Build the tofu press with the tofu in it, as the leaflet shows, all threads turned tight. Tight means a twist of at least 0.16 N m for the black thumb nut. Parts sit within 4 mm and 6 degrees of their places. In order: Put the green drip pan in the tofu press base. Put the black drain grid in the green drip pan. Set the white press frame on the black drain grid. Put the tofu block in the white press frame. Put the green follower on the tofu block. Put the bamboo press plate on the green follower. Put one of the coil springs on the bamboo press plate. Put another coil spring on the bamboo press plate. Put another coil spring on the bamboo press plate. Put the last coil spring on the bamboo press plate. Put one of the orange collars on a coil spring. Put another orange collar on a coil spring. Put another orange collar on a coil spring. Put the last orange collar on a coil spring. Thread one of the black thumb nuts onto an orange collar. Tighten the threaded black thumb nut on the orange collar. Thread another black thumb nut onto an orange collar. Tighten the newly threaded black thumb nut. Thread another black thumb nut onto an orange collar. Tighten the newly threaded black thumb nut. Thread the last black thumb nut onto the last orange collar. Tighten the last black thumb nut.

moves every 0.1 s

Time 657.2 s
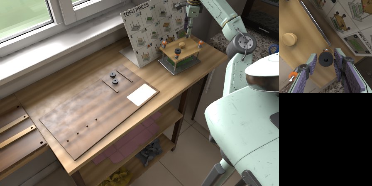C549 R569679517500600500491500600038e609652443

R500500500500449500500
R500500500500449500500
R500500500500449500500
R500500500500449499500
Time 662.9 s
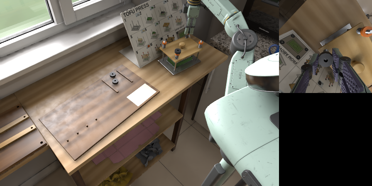C549 R569679517500600500498500400029e608645440

R500499500500515500500
R500499500500513500500
R500499500500508500500
hold
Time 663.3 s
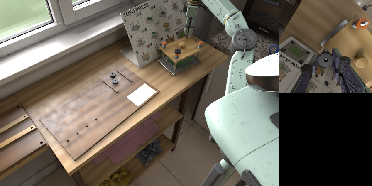C549 R569679517500600500482500402029e608644439

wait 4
R500498500
hold
hold
R500498500500501500510
hold
hold
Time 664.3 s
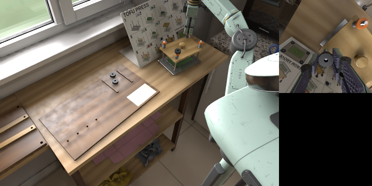C549 R569679517500600500481501402033e608644439

R500498499500500500500
hold
hold
R500496500
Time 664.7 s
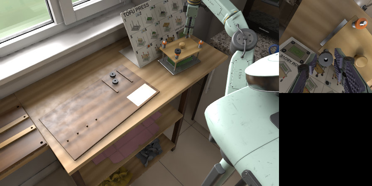C549 R569678517500600500481501402039e608644439

R499488499
R493479496500500500504
R485472490
R474473483500497500500
